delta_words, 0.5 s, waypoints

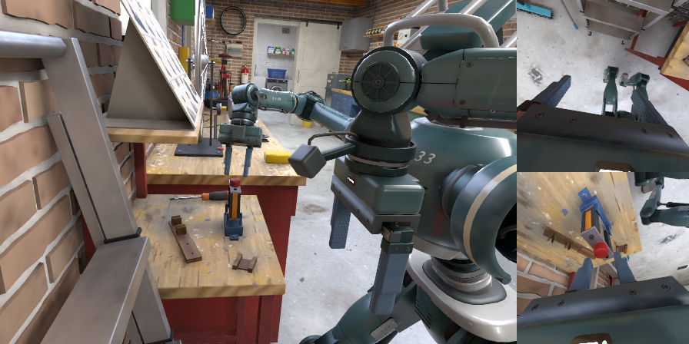R -40 276 820, -6 90 -42, 99 0 -13, 39. L 129 217 327, 0 100 0, -14 0 99, 110. Base. Camera 444, 2 32 95, 100 -6 0

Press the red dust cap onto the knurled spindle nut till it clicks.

R right 77 up 25 away 30 tipaway 0 L right 0 B500500500
